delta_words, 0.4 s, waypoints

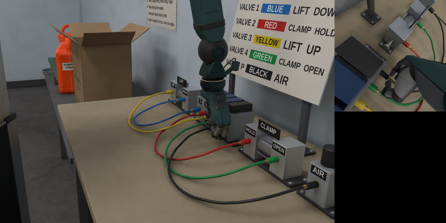R 130 365 925, -16 80 58, 30 60 -74, 8, tips 18 30 106, 18 64 108, 6 44 73. Base. Camera 406, 0 32 95, 100 -1 0

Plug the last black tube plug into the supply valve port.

R right 0 tipaway 0 close 8t500505500i501491500m500500502 B500500500
